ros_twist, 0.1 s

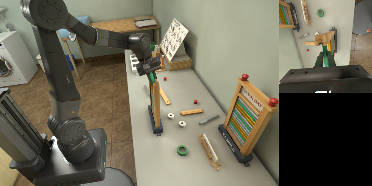R 470 206 329, 24 0 -97, -97 1 -24, 14. Base. Camera 357 -487 814, 4 78 -62, 99 -12 -9

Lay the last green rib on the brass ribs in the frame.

twist: {linear: {x: -0.009, y: 0.004, z: -0.160}, angular: {x: 0.00, y: 0.00, z: 0.00}}
gripper: {position: 0.000}
cmd_vel: {linear: {x: 0.000, y: 0.000}, angular: {z: 0.00}}
